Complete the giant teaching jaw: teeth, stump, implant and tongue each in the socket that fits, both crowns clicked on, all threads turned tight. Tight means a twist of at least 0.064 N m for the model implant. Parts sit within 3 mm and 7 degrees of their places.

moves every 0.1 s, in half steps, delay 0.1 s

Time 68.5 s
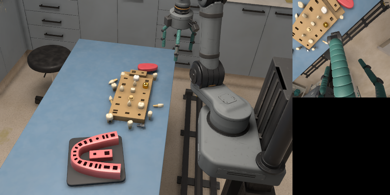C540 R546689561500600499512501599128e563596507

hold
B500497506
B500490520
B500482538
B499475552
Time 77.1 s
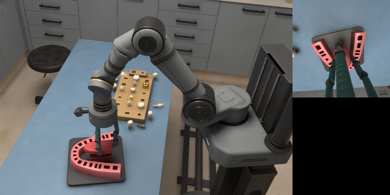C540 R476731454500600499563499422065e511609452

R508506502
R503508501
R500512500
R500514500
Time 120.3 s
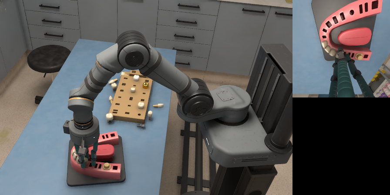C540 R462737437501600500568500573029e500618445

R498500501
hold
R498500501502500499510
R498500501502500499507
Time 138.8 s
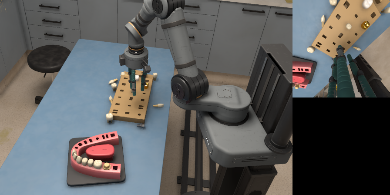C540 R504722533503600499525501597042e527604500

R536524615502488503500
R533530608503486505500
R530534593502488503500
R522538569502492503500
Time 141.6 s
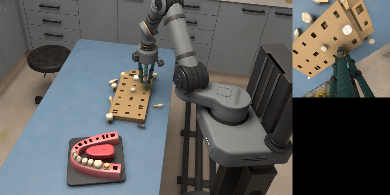C540 R513735560500600500500500600032e530616528

R470478390499460498500
R470484386499462498500
R470488386499464498500
R470488386497464499500
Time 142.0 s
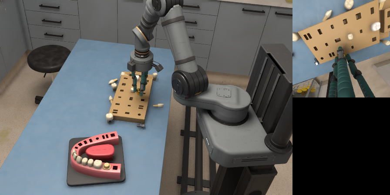C540 R507730537500600501471499596032e527608511

R469490388497464499500
R470492386497466499500
R470494386499466498500
R469494384500466500500
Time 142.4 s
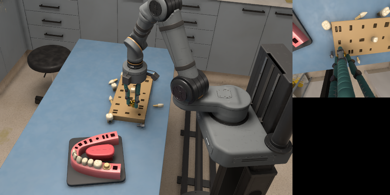C540 R500728512501600500447500585032e524604494

R469494384498466501500
R468494387498466501500
R470496386497466499500
R470498386497466499500
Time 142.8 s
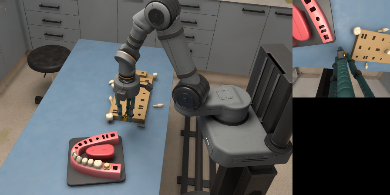C540 R494727488501600501427500568032e521602477

R468500387498466501500
R470500386498464501500
R470502386498464501500
R467502385498462501500
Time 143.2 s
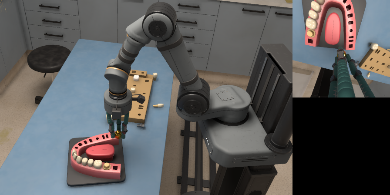C540 R487727463501600501412500547032e519602461

R468504394498462501500
R472508403497464499500
R478510423497466499500
R482512445498468501500
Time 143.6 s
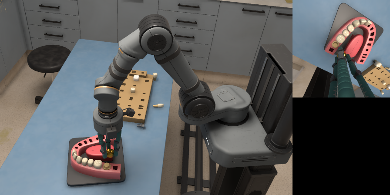C540 R481728441501600501402501521032e515605447

R491510468497478502500
R497506488498490501500
hold
hold
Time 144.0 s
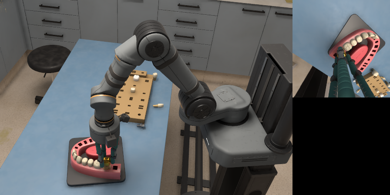C540 R480730435501600500400501508032e513607442

R500500500
R500504500501498497500
R500510500500496493500
R498514501500498493500
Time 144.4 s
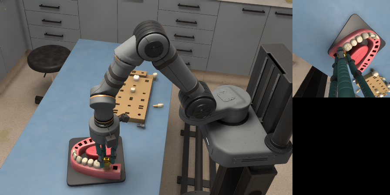C540 R480731435502600500400502507032e513608442

R498516501
R500516500
R503516501500500500500
R500514500
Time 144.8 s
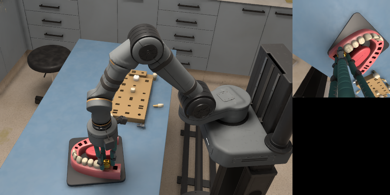C540 R480734435505600500400505506032e509610442

R498512501
R498508501
hold
hold
